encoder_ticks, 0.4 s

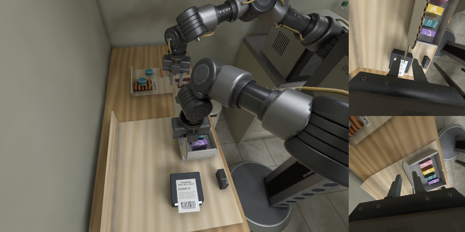R joints 114 2 -135 52 -65 47 -127, 676 -161 1157, 1 5 -100, -100 3 -1, 29. L joints 116 9 -121 75 -69 31 -101, 610 129 1147, 1 -3 -100, -97 -23 0, 30. Torso joints 837. Base. Camera 634 435 1680, 5 -61 -79, -100 -9 1
3345,2067,510,2639,1306,2581,608,29,3365,2146,673,2906,1268,2403,904,30,837,0,0,2048

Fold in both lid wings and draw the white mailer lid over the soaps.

3329,2044,479,2607,1313,2608,433,29,3364,2146,673,2907,1269,2402,904,30,838,0,0,2048
